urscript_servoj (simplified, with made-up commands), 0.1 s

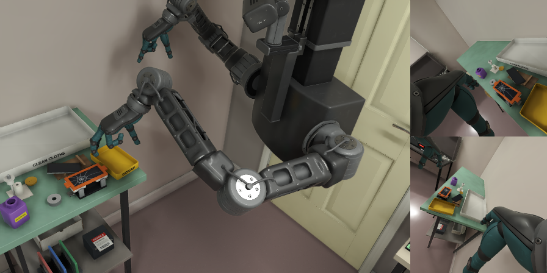R joints -45 79 92 131 95 -98 31, 343 -407 265, 0 0 -100, 100 0 0, 72, tips 15 -12 123, 16 105 124, 6 44 75, -10 40 66. L joints 86 6 -61 84 45 -103 61, 586 -51 203, 0 0 -100, -100 0 0, 96, tips 15 12 123, 24 -105 124, 6 -106 125, -10 -40 66. Torso joints 514. Base. Camera 784 769 907, -40 -68 -62, -89 44 9
right: servoj([-0.7930, 1.3858, 1.6106, 2.2882, 1.6646, -1.7120, 0.5389])
right: rq_move(64)
right: set_thumb([0.015, -0.012, 0.123])
right: set_index([0.016, 0.105, 0.124])
right: set_middle([0.006, 0.044, 0.075])
right: set_ring([-0.010, 0.040, 0.066])
left: servoj([1.4948, 0.1132, -1.0616, 1.4625, 0.7906, -1.8026, 1.0607])
left: rq_move(0)
left: set_thumb([0.015, 0.012, 0.123])
left: set_index([0.024, -0.105, 0.124])
left: set_middle([0.006, -0.106, 0.125])
left: set_ring([-0.010, -0.040, 0.066])
set_torso([0.514])
set_base([0.000, 0.000, 0.0000])

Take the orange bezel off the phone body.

right: servoj([-0.7938, 1.3870, 1.6093, 2.2927, 1.6661, -1.7112, 0.5454])
right: rq_move(65)
right: set_index([0.016, 0.106, 0.124])
right: set_ring([-0.010, 0.040, 0.067])
left: servoj([1.4925, 0.1201, -1.0607, 1.4707, 0.7910, -1.8039, 1.0605])
left: set_index([0.024, -0.106, 0.124])
left: set_middle([0.005, -0.106, 0.125])
set_base([0.005, -0.015, -0.0416])
